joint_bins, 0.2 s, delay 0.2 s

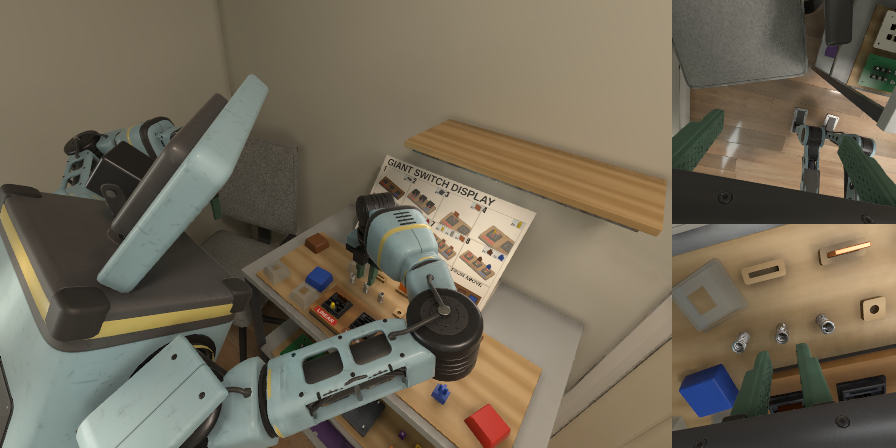R joints 140 37 -100 98 103 -88 60, 536 -181 73, 0 0 -100, 0 -100 0, 25. L joints 145 71 -89 129 109 -101 61, 383 309 121, 0 0 -100, 0 -100 0, 110. Torso joints 295. Base. Camera 58 -479 658, 61 52 -60, 67 -74 5

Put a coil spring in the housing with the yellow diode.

128 128 128 127 128 128 128 57 128 128 128 128 128 128 128 255 128 128 128 128
